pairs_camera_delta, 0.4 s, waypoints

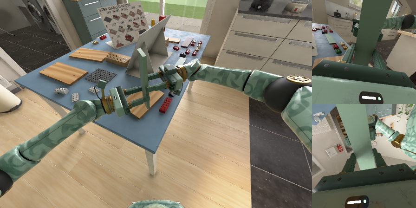R -34 -75 436, -91 32 -26, 41 71 -58, 49. L -48 -42 466, 91 -32 26, 41 71 -57, 51. Base. Head 0 50. Camera 482, 0 -64 -77

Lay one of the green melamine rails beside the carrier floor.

R: position x=+0 y=+0 z=+0 rotation rx=+0.0 ry=-0.2 rz=-0.1 grip=-10 | L: position x=-6 y=+2 z=-1 rotation rx=+0.0 ry=+0.1 rz=-0.1 grip=+20 | base forward=+0 left=+0 turn_left=+0.0
